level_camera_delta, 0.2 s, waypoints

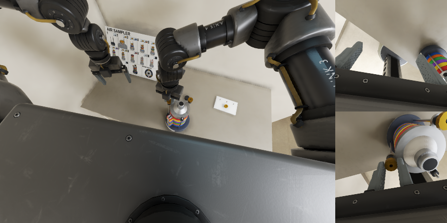R 9 499 277, 0 100 0, 92 0 -40, 25. L -244 435 348, 0 100 0, 99 0 10, 110. Base. Camera 752, 0 92 40, 100 0 0

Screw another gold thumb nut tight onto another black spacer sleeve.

R500500500500559500475 L501499501 B500500500
